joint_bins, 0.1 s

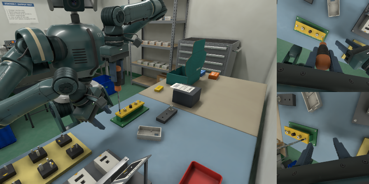R joints 39 50 -37 123 -95 88 36, 377 -142 82, 3 50 -87, 37 -81 -45, 56. L joints 121 8 -100 99 -60 81 97, 353 -45 214, -1 0 -100, 20 -98 0, 29. Torso joints 345. Base. Camera 775 -405 413, -59 68 -43, 76 65 -1

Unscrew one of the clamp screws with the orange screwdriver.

128 128 128 128 128 128 128 129 122 128 133 127 124 133 91 0 128 128 128 128
